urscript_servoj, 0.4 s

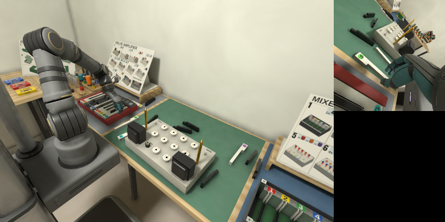R joints -81 26 -47 116 -8 69 134, 343 133 93, 1 4 -100, -10 -99 -4, 21, tips 13 23 105, 18 57 106, 4 56 105. Torso joints 541. Base. Camera -87 -539 610, 65 51 -56, 64 -77 5
servoj([-1.4107, 0.4538, -0.8121, 2.0179, -0.1455, 1.2003, 2.3345])
rq_move(188)
set_thumb([0.013, 0.023, 0.105])
set_index([0.018, 0.057, 0.106])
set_middle([0.004, 0.056, 0.105])
set_torso([0.541])
set_base([0.000, 0.000, 0.0000])

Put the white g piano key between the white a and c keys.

servoj([-1.3412, 0.3396, -0.9553, 2.3042, -0.3166, 1.0124, 2.3215])
set_thumb([0.013, 0.022, 0.105])
set_base([0.000, 0.000, -0.0001])
